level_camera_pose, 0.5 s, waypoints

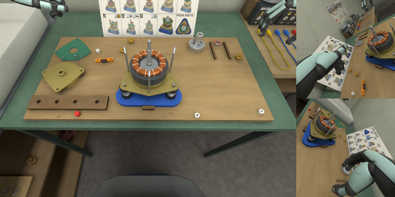R 304 216 294, 0 100 0, -81 0 58, 45, tips 12 11 104, 20 68 105, 6 68 105. L -225 209 320, 20 98 4, -76 18 -63, 0, tips 54 -80 67, 19 -53 79, 4 -54 83. Base. Head 0 46. Camera 1241, 0 87 49, 100 0 0
R576554324500600500419500558045t500500500i500500500m500500500 L444552330520598504424518437000t500500500i500500500m500500500 B500500500 E500500

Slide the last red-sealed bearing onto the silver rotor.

Ri500501500 L426554325500600500418500443000i500499501m500499500
